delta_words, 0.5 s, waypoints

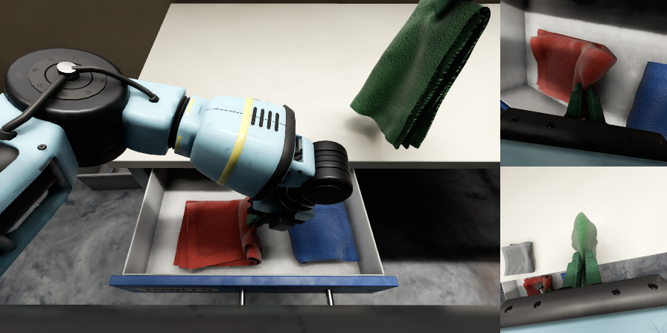R 277 143 367, 0 93 37, 100 0 1, 8. L 10 469 182, -46 89 0, 89 46 -1, 8. Base. Head 0 56. Camera 1207, 0 83 56, 100 0 0

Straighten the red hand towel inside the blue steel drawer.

R right 0 close 4 L right 30 down 28 tipright 3 close 3 B500500500 E500500
